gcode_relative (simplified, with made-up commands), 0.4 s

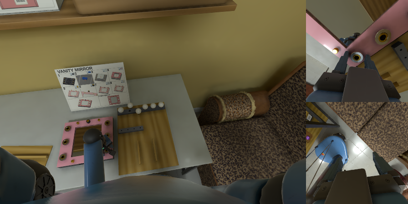R 31 -511 117, 0 0 -100, -40 -92 0, 94. L 297 278 53, 0 0 -100, 75 -66 0, 51. Base. Camera 100 3 884, 54 3 -84, 5 -100 0

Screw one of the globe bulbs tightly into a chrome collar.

T2 G91 G1 X2.6 Y-0.9 Z21.0 A-0.1 B0.0 C-0.3 S53.8
